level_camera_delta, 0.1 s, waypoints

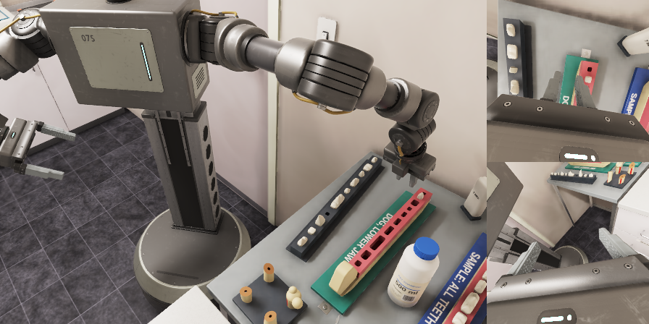R -451 512 624, 84 52 15, 8 15 -99, 110. L 403 667 659, 26 94 22, 64 0 -77, 28. Base. Camera 764, -3 66 75, 100 5 0

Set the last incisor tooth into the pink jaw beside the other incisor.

R500500500 L478500522501504500500 B500500500
